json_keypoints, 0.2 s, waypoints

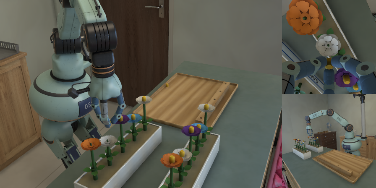R 462 -391 226, 0 0 -100, -44 90 0, 10, tips 0 -12 146, 11 6 147, -12 7 146. Base. Camera 918 -985 699, -44 77 -46, 87 49 -3
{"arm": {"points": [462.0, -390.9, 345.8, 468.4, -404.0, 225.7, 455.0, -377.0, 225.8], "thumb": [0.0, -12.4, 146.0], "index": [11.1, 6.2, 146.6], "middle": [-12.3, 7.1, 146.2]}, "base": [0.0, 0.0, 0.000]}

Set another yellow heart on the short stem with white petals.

{"arm": {"points": [460.7, -395.9, 323.5, 465.2, -405.3, 203.5, 456.3, -387.3, 203.5], "thumb": [0.0, -9.7, 145.1], "index": [7.1, 3.5, 144.4], "middle": [-8.2, 4.8, 144.0]}, "base": [-0.1, 0.1, 0.000]}
